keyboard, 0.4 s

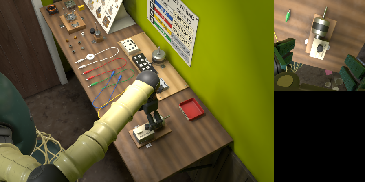R 17 1089 676, -1 100 -1, 48 0 -88, 112. Camera 1246, -2 80 60, 100 2 0

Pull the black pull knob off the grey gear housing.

> f36 s5 x76
